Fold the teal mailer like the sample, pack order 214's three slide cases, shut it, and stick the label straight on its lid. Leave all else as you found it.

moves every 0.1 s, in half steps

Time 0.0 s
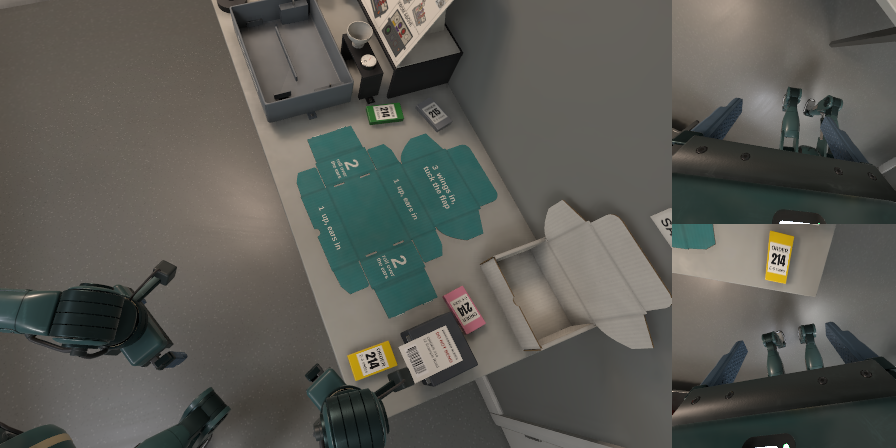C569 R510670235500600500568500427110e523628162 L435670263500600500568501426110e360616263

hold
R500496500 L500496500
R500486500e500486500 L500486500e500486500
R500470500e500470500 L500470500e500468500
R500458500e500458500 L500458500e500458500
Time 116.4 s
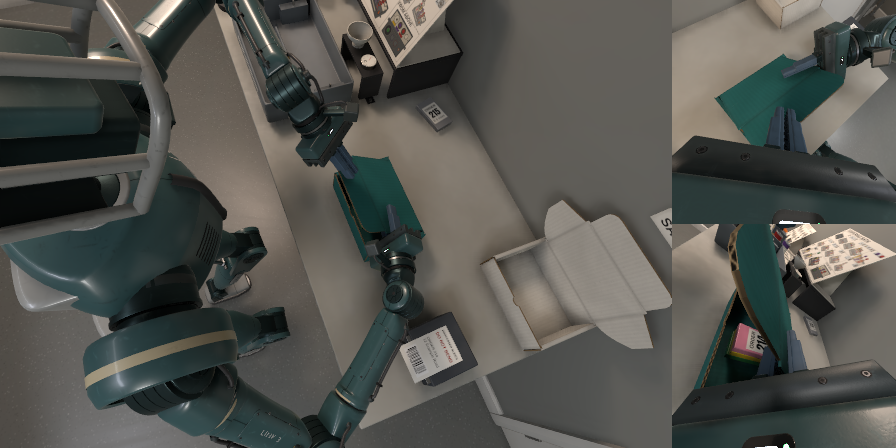C569 R539690331495529596555421526010e502687215 L520670337558575468451501413003e450629423

L506526437e559504465
Re504496497 L485542465
R499504502499500502500 L475554483
L481560488
L495566497
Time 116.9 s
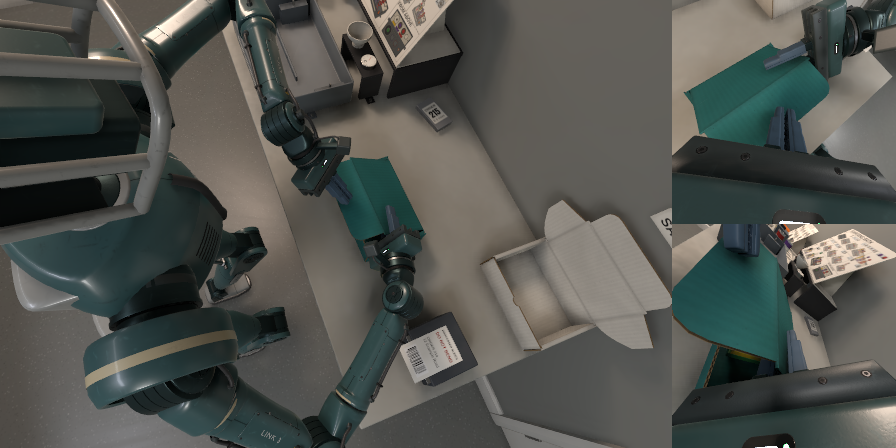C569 R538691331495529595554420527010e502686215 L517680330559574468452500412003e459633418

L512564506
L529558513
R501500503 L539550516
R497506501504500493500 L531546514
R489516499510500481500 L518550509
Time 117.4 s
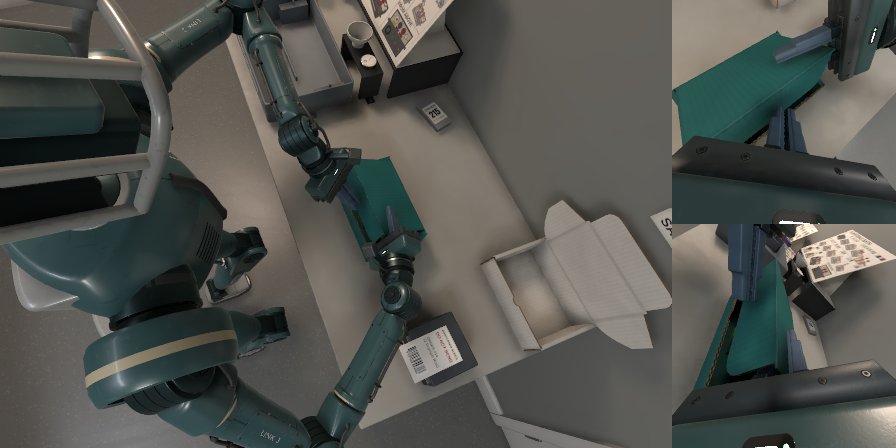C569 R539692331498528596549417525010e502687215 L524694332559574467451500413002e460641418

R483524498513498471500 L504546505
R481526497513498471500 L493538501
R485518499508498481500 L483504498
L477466497500500500500e495480504
R493508501 L486438502e494460508
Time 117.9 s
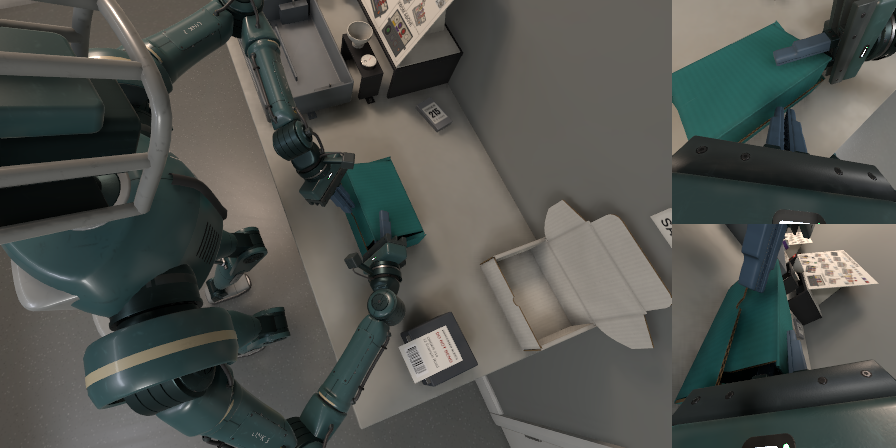C569 R537696330502520598533407518010e494692214 L521696331558574467451500413003e459644418

L496436507e493454510
L518446516
L539464525
R497506501499498502500 L558492532
L561522534
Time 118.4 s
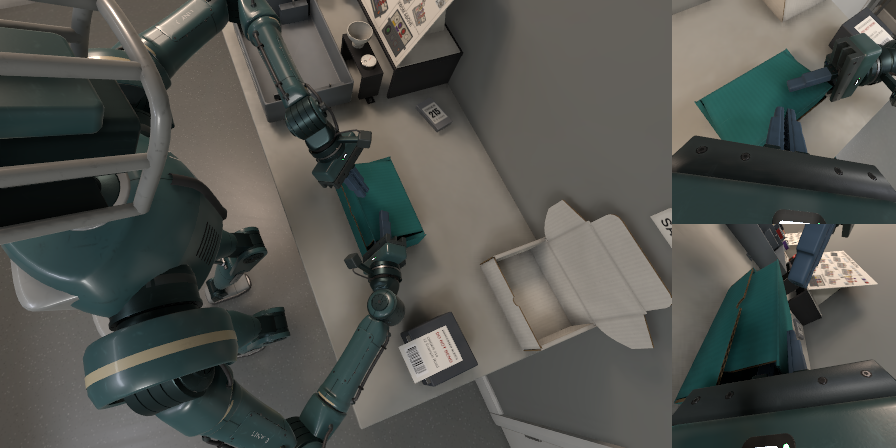C569 R537696330502519598533407517010e494693214 L529685337559574467451500413003e458636419

L540534523
R497506501497498501516 L510528507
L496516498
hold
R500500500
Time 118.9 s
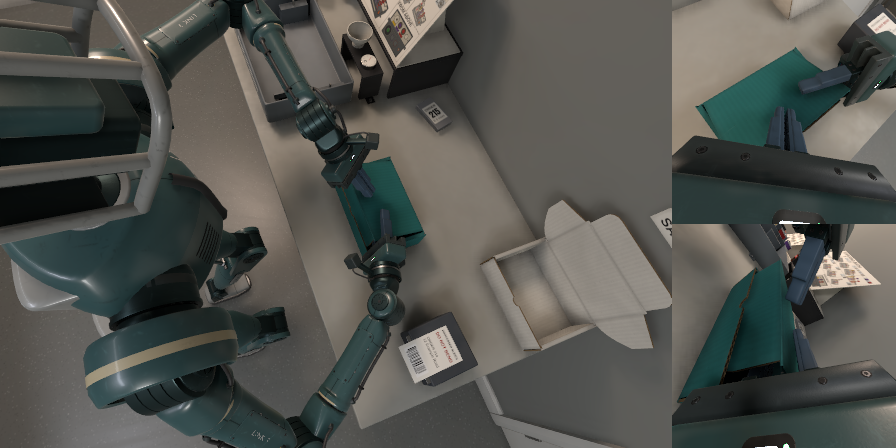C569 R536697330501520598533407519026e494692214 L532690339559574467451500413003e458639419

R500498496
R500492470
R499484441
R500478426
R501472428
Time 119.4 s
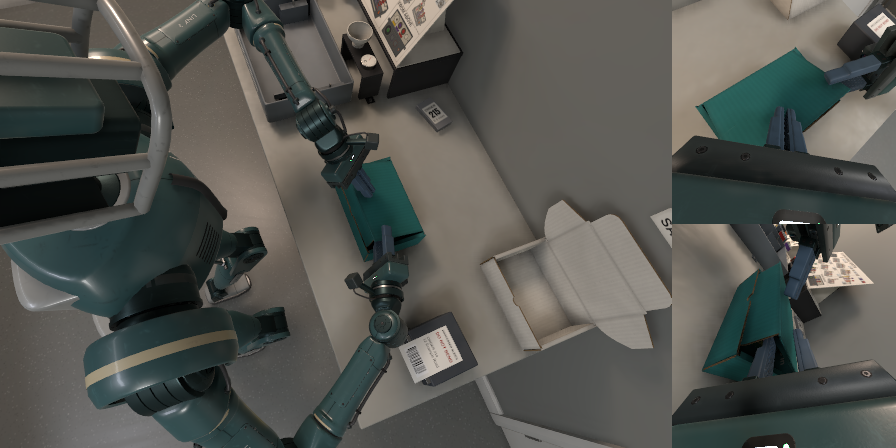C569 R536693318501520598533407519026e491689206 L532690339559574467451500413003e458639419

R503462434
R500454439501502503500e488458449
R495466445496516516500 L496512500
R488484449492532532500 L492522498
R483494450489540542500 L490528497
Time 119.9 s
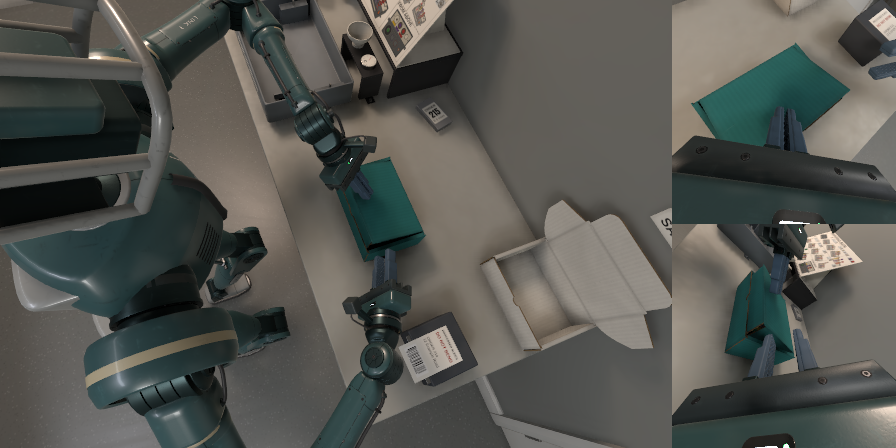C569 R535686302513526596550415516026e486675189 L531692338559574467451500413003e458640419

R480496451489540542497 L490528497e501510498
R483498459492534537500e504372453 L494524499
R485500468494526529500e507394474 L496518498
R490498472494522524500 L498518499
R488498471494522524500 L498516499
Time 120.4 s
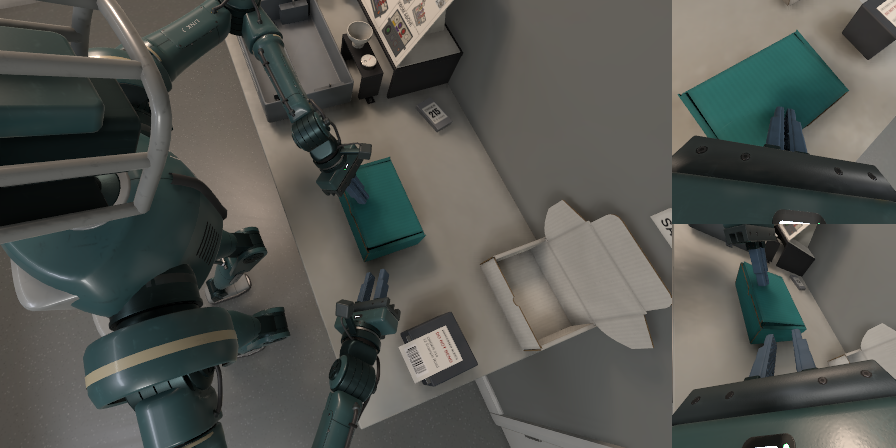C569 R531685292529539587575434505023e486646178 L529698338559574467451500413003e458643419

R488500471495522527500 L498516499
R487500473495522527500 L498516499
R487500473494524524500 L498516499
R491500479495518518500 L498512499
R497498489
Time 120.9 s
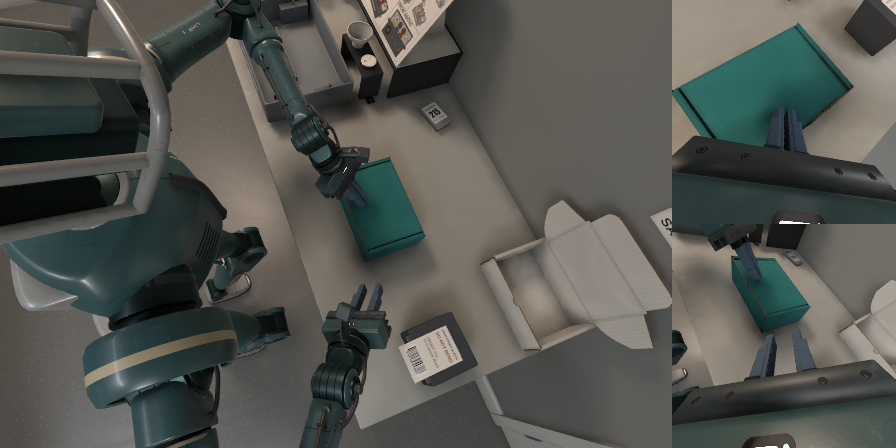C569 R528685286535549579586449494023e483631176 L529701338559574467451500413003e458645419

hold
hold
R504502497500502500505 L500504500
R508508484496504491500 L498492504
R513514471492504480500 L495476509
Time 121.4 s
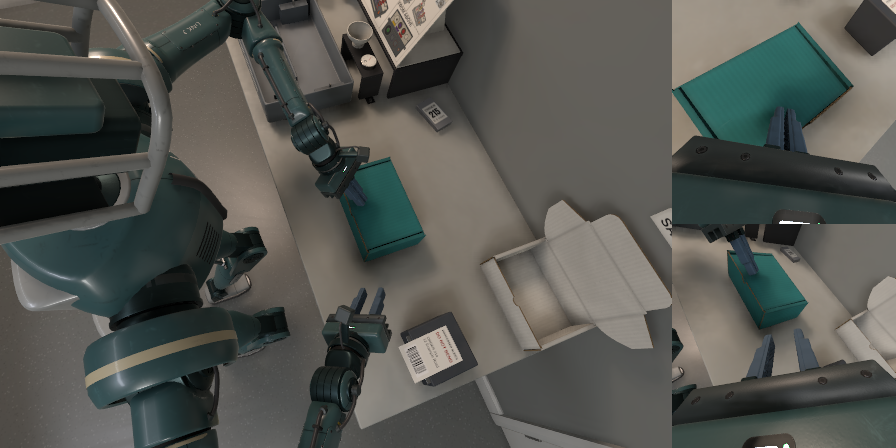C569 R529686283539550577584446493028e483630176 L529700338559574467451500413003e457645419

R513514462492504473500 L496464512
R513514462492504473500 L496464512
R513516462491506475504 L500468513502504501500
R517520455490506472500 L504480527504516505500
R519520451490506468500 L509490543505528507500e483444511
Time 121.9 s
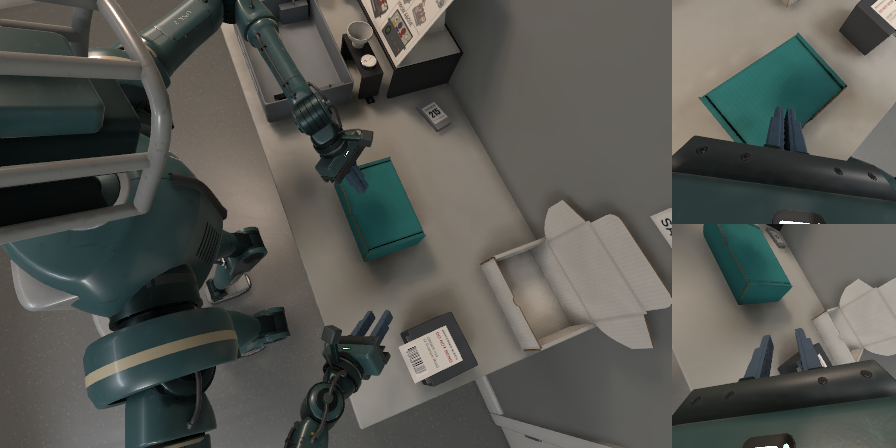C569 R534690272555544572567426494032e476629174 L529692344554576465445501417003e454638422

R519520451488508467500 L512492551507532508500
R518520448487508464504 L516490556507536508500
R520522440487508460500 L514492559509542509500
R522522437485508456504e492510498 L516492565509544509500e495518506
R525524430483508450500 L517492572510550512500e508528497
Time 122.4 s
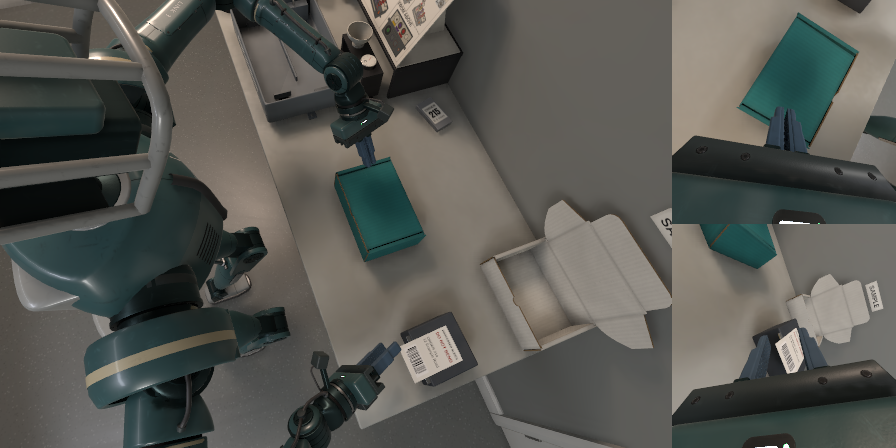C569 R540696257574527562535406500040e472631173 L533690360534583456419502441003e450633424

R528528420480510442500 L518490586511560513500
R519524438485508456500 L515488566507548508500
R508510472493504478500 L507494531503522504500
L501498507502506501500
hold
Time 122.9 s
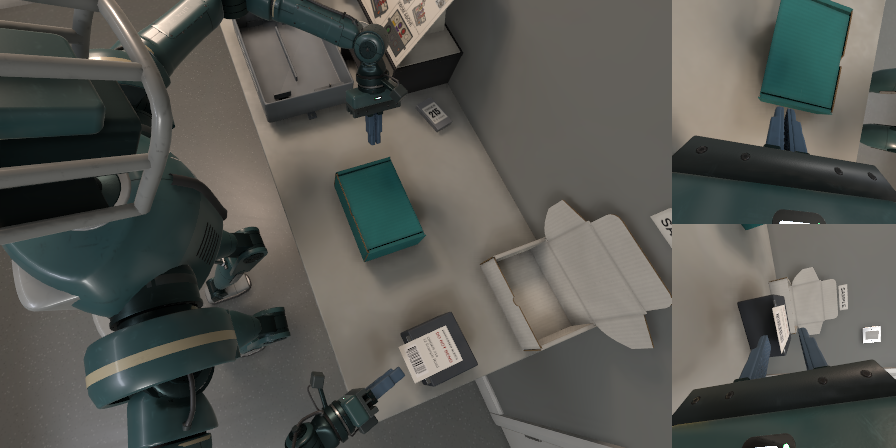C569 R543700247582512557510401507040e475635173 L535688372518586453407500464003e454636421

R502500501500500500491
R514506507
R535516516500500500487
R544518523
R540512523500500500474
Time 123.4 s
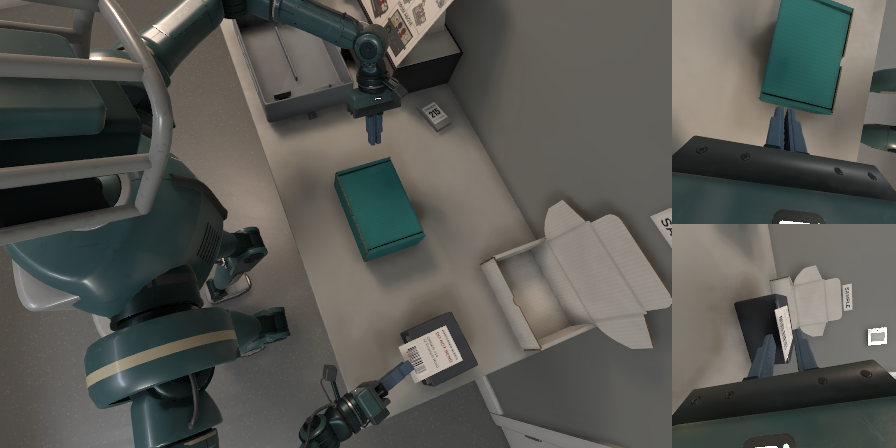C569 R550703250581512557510401507022e480639175 L536688372518587453407500464003e454635421

R526502516
R510498507
R498492499
R490484497
R485480494
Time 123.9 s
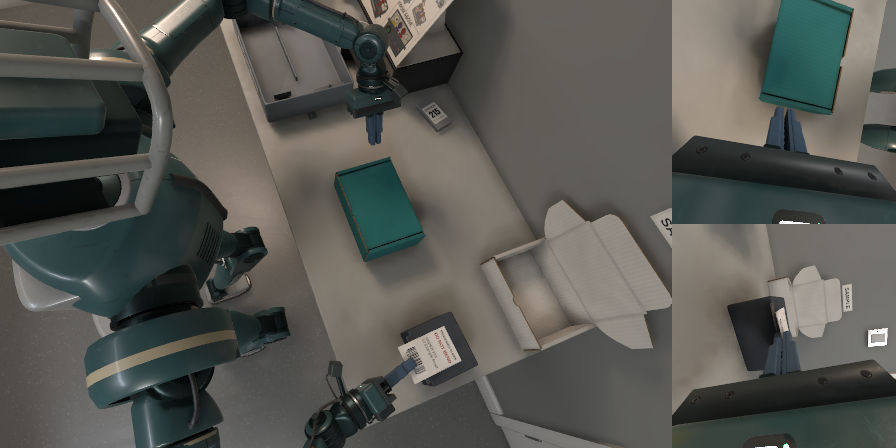C569 R551701251581512557510401507000e481639176 L536688372518587453407500464003e454635421

R483478493
R479466498
R469448504
R474450536 L500500500
R489474582500502500500
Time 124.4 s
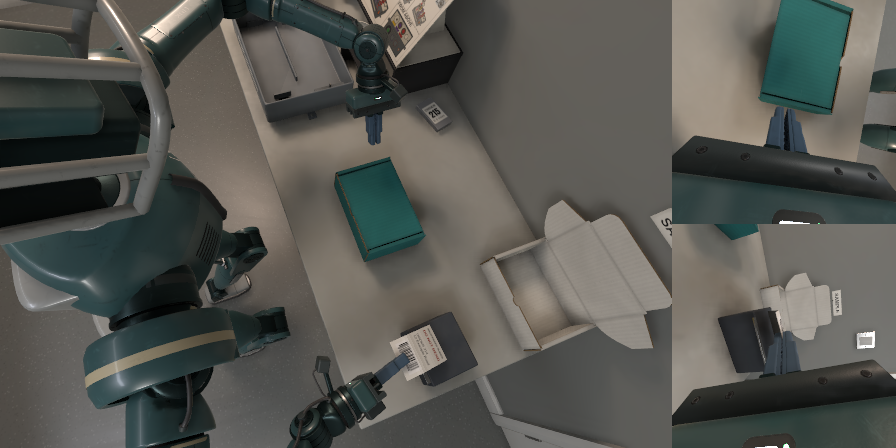C569 R545690256582512556510401507000e474633173 L535688372518587453407500464003e455635421

R500492613 L503502499500502500500
R501498618500502500500 L504502500
R496498615500502500500e602562560
R489502616500504500500
R484504618 L502500501
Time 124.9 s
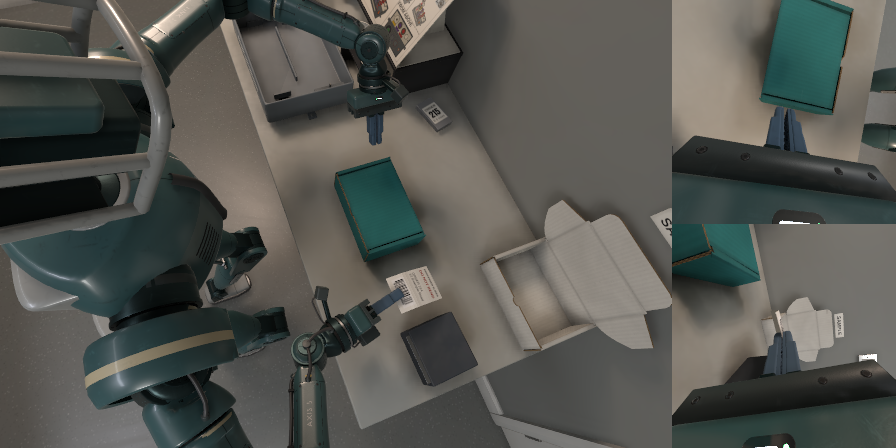C569 R543690287583512554510401507000e499650186 L536688372518587453406500465003e455635421

R478506615500504500500 L502502501500502500500
R477502612
R476504614502502501500e563560621 L500500500
R472504614502502501500 L502500501
R463504614500502500500
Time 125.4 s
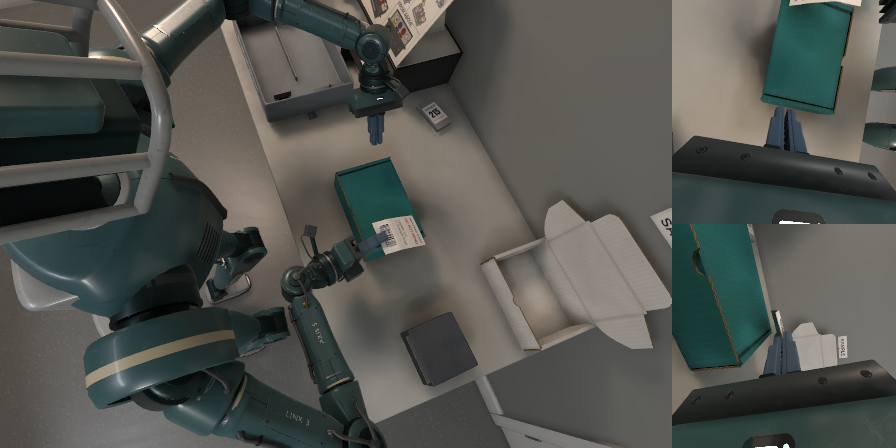C569 R536691318584512552510401506000e517668217 L537689372517587453406500466003e455635421

R460504610e518550629 L502500501500502500500
R460504610e507542628
R471502582500500500500e498528594
R485500537
L501498498
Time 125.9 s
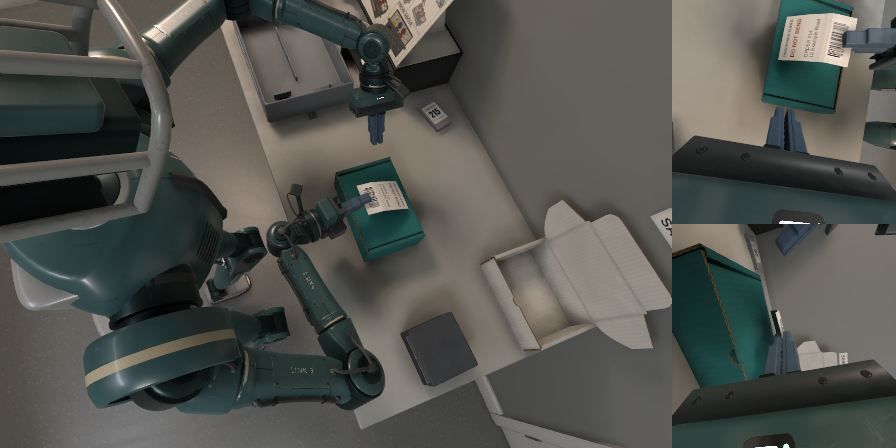C569 R529692337585512551510401507000e519677243 L537689372517587453406500467003e456636421

hold
hold
R497508501498500504500 L508506480
R495518497496498507500 L523516444
R496524495495498509500 L533524420
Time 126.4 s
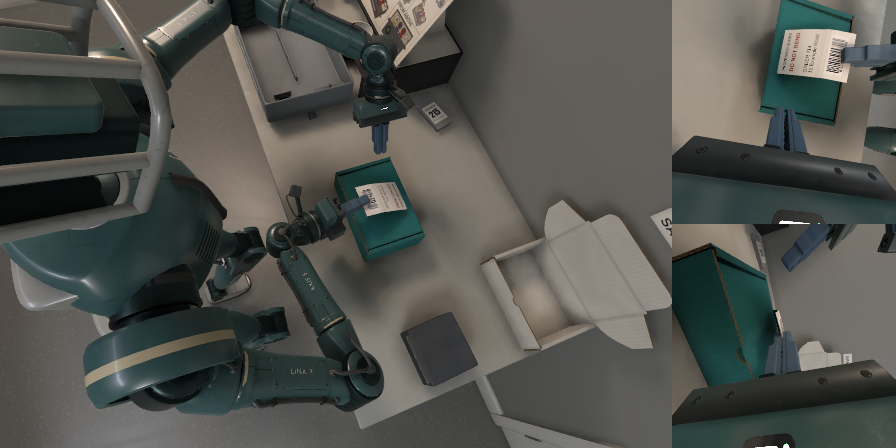C569 R528694337584516552514401509000e519678243 L540691364517587453406500467003e459636418

R497522496496498507500 L536524415500500500495e552506457
R498520499497500505500 L535522417e552504453
R496518500498500504500 L534522418e552506448
R497514501498500504500 L526526437501500498500
L513528466
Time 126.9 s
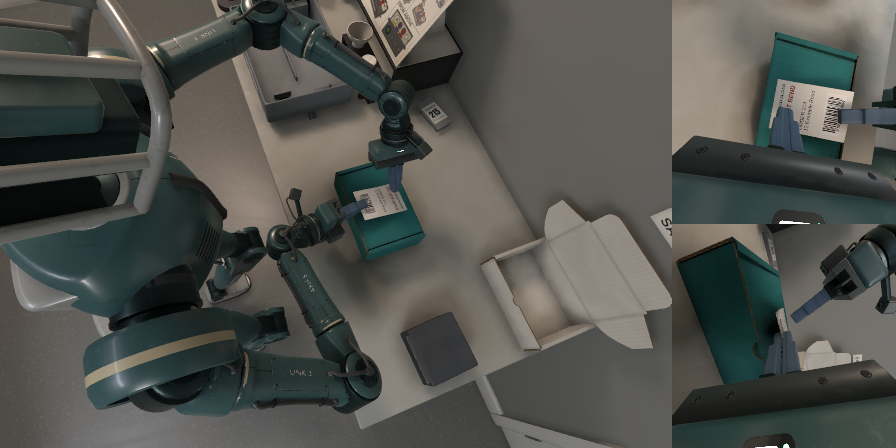C569 R528699337583521552518402511000e518679242 L548697344516587453406500467000e473639406

R500502500 L504530488
L504530493
L503524495
hold
hold
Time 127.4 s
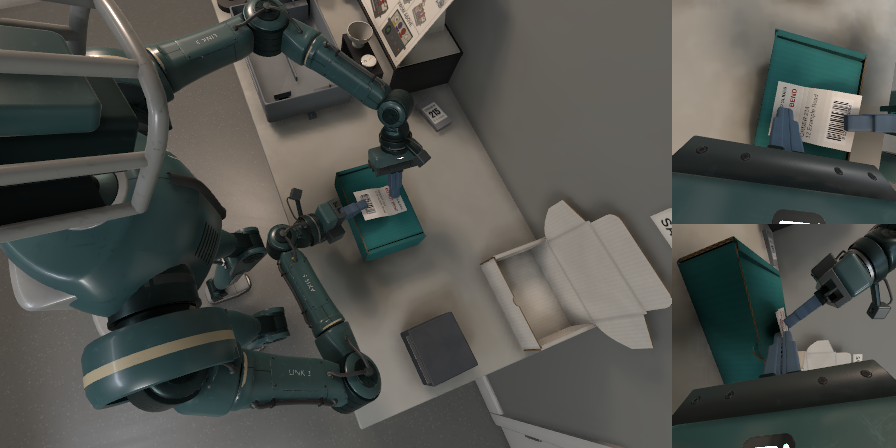C569 R528699337583521551518402511000e518678242 L549701343517586453406501467000e474641404

R497500501500498500512
hold
hold
hold
R499500497
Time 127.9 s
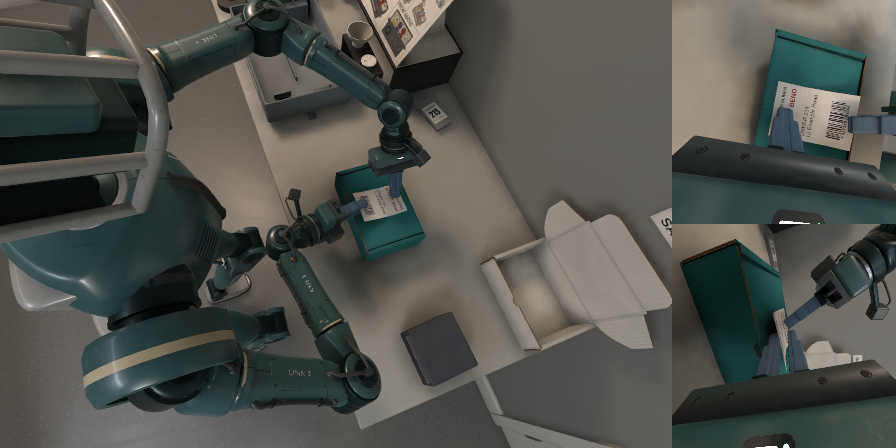C569 R527699337583521552517402511012e518679242 L549701343517586453406501467000e474641404

R483498489
R467496481
R461496475
R465496477
R480498487e499504502
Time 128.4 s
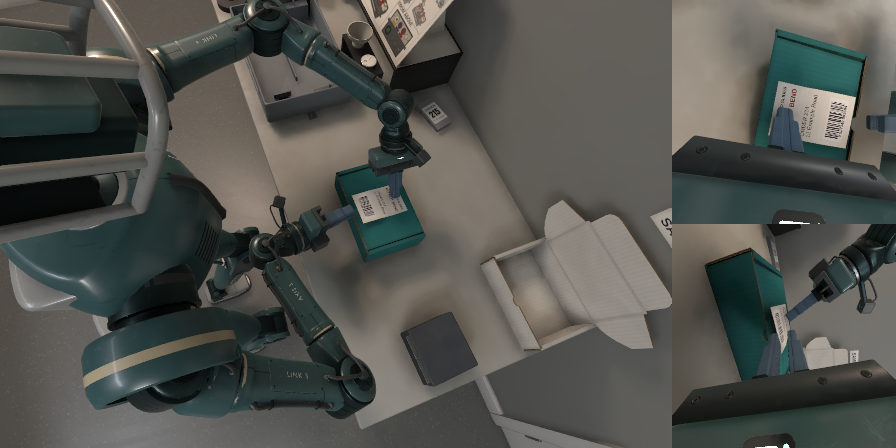C569 R519697331583521552518402512012e516681240 L549701343517586453406501467000e474641404

hold
R502500501
hold
R505500496500500500506 L499514497
R516494479500498500500 L496500495
R528488460500496500508 L490488493
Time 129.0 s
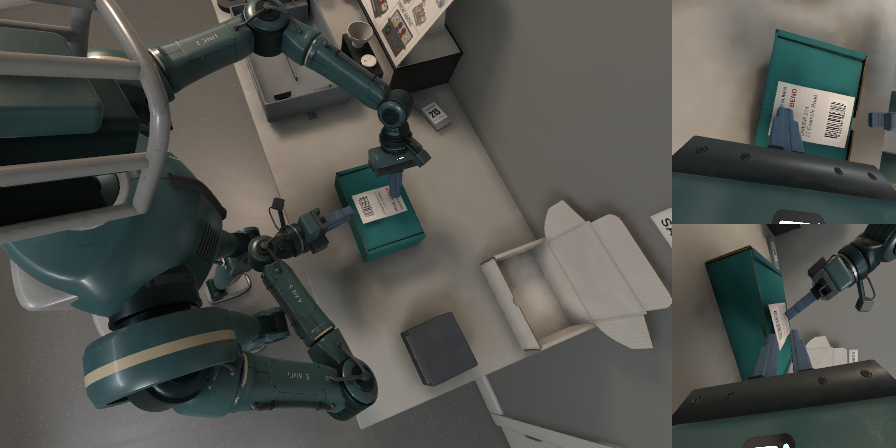C569 R520697329583521552517402512018e517680238 L548701343517586453406501467000e474641404

R532484451502494501500 L481486490
R530482450502494501506 L472488490
R530484450500494500500e500452426 L465498489e487486516
R532486451500492500506e496448426 L467502490
R534492457500488500500e488446424 L480506494
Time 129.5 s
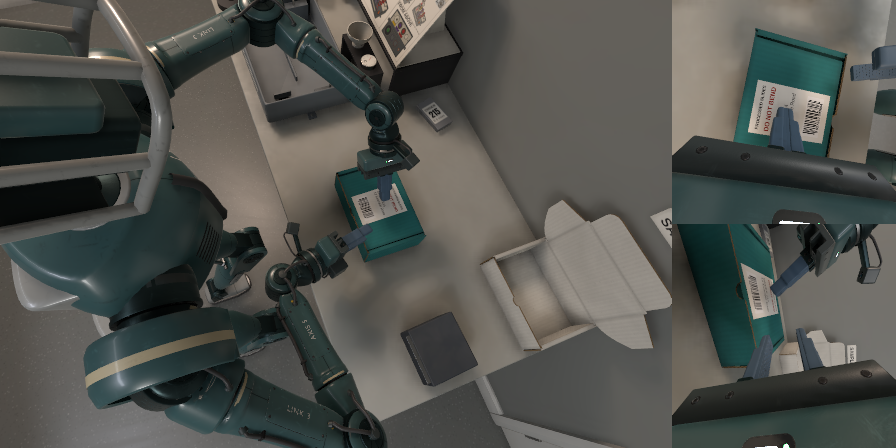C569 R528693316579521558517402512036e517668218 L541699340517586453406501467000e471638408

R537494460500486500507 L492512498
R537494463497484501500 L496514498
R535494464497482501507 L496516498
R534494461499482502500 L496514498
R532496465499484502500 L496518500
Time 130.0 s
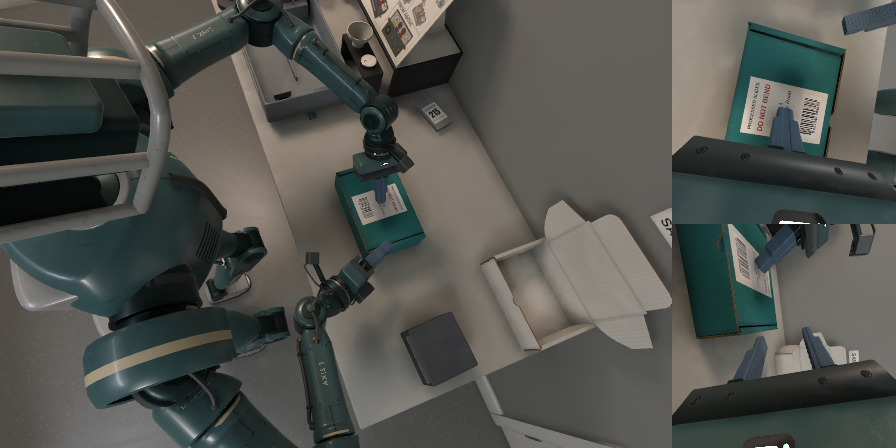C569 R538691306570522568516402515050e510654198 L540701339518586452406501467000e470640408

R519498481
R512500490500496500510 L494514499
R524496483499492502500 L488496496
R541492469497486501511 L477478492
R547488462497484501500 L462474487
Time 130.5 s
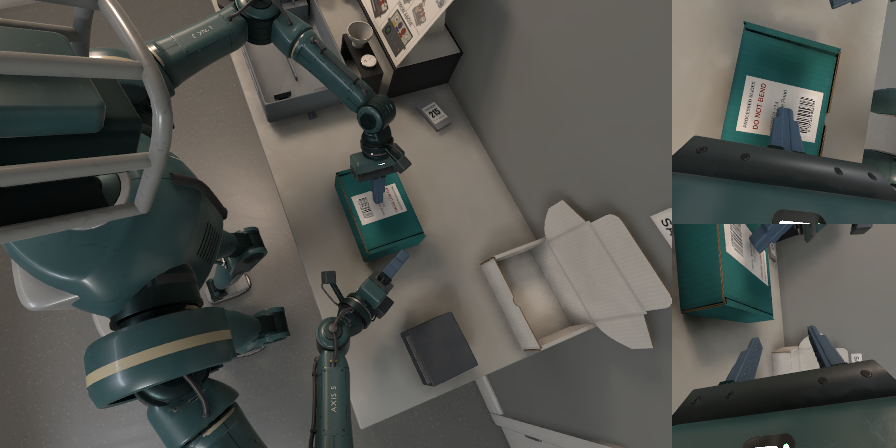C569 R545690300563523574515403518069e503648190 L538699339517586453406500467000e469639410

R544490464499486502500 L454492485
R527496478499492502500 L465524489e491502509
L483542493e500508500
L494532499e501512498
hold
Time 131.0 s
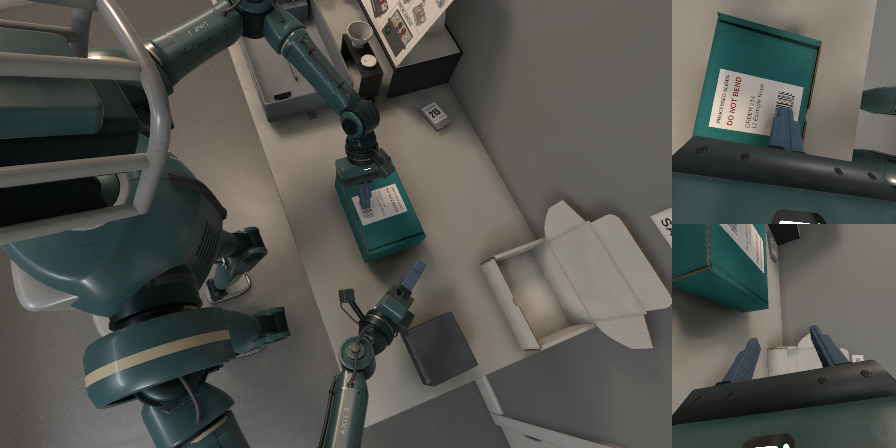C569 R551688295557524578514403519070e499645186 L531701336518586452406501467000e467638412

hold
hold
hold
L497484510
L497452523503500504525
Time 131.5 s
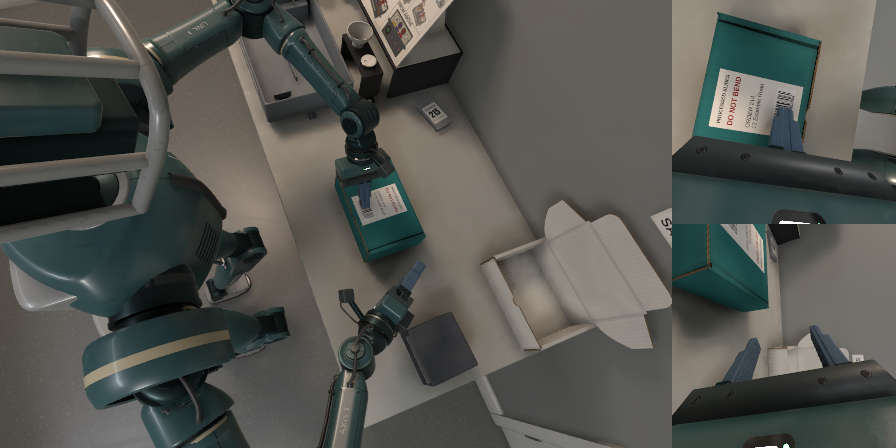C569 R551688295558524578515403519070e499645186 L530701337517586453406500467000e466638412

L492434554
L479442588500500500540e443474545
L474446606499502502535e428480551
L476448607499502502540e433484542
L476450607499500502540e434484535
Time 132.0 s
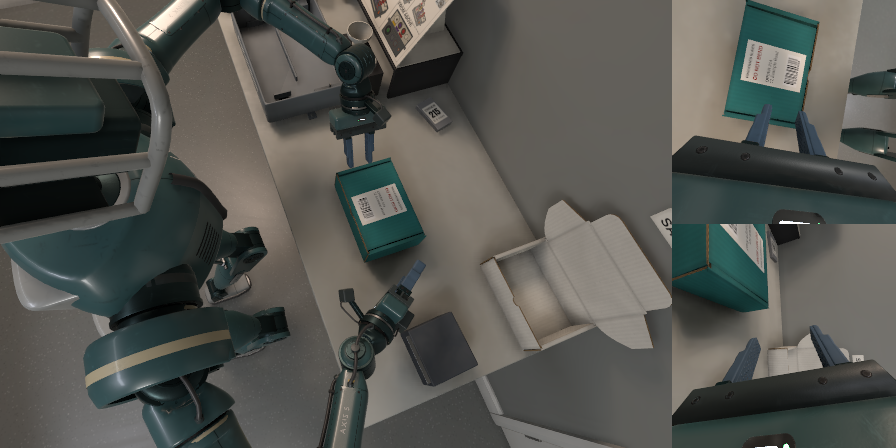C569 R551688295557524578515403519070e499645186 L525685359516587453405500467039e452632423

L476454598
R500500500 L485472562500500500500
L495488522
hold
hold
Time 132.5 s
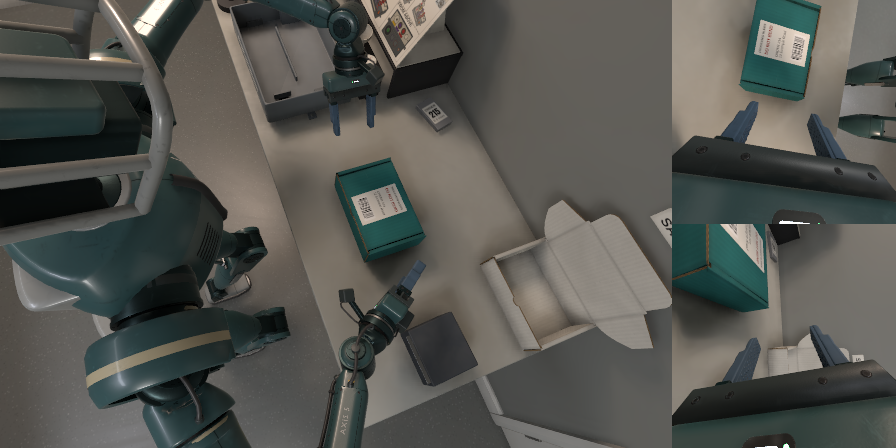C569 R551688295557524578515403519070e499645186 L522678373517587453406500467070e443630427

hold
hold
hold
hold
hold
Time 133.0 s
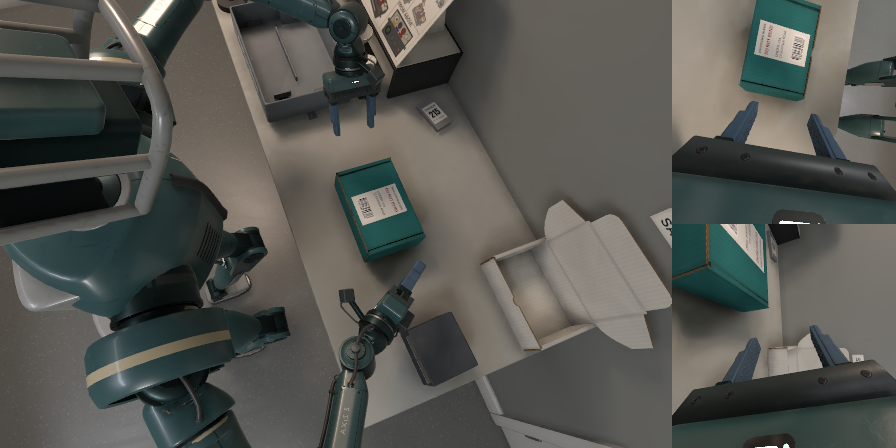C569 R551688295558524578515403519070e499645186 L522678373516587453406500467070e443630427

hold
hold
hold
hold
hold
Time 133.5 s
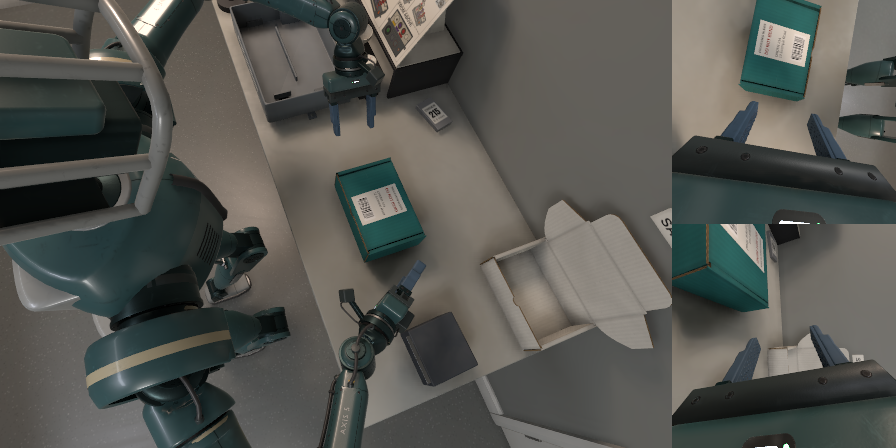C569 R551688295558524578515403519070e499645186 L522678373516587453406500467070e443630427

done
